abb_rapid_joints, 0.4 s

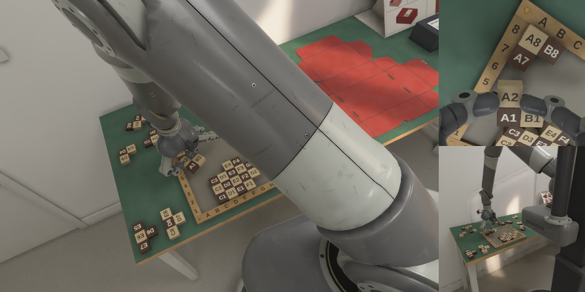R joints -43 44 -18 112 17 31 56, 504 224 66, 2 -2 -100, 54 -84 2, 21, tips 0 -26 159, 30 118 163, 0 19 161, -30 124 157. Torso joints 818. Base. Camera 43 188 775, 55 -9 -83, -33 -94 -12
MoveAbsJ [-42.7,44.4,-18.0,112.0,17.1,31.2,56.5], vmax, fine, tool0;
g_MoveTo 21.2;
Set_thumb [0.0,-25.7,158.5];
Set_index [30.3,117.8,162.9];
Set_middle [0.0,18.8,160.6];
Set_ring [-30.3,124.1,157.5];
Set_torso [818.0];
Set_base [0.0,0.0,0.0];

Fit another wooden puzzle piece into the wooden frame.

MoveAbsJ [-50.2,41.2,-20.6,122.8,26.9,25.0,71.4], vmax, fine, tool0;
g_MoveTo 6.4;
Set_thumb [0.0,-19.0,155.2];
Set_index [30.3,123.1,157.8];
Set_middle [0.0,7.3,155.1];
Set_ring [-30.3,127.9,153.6];
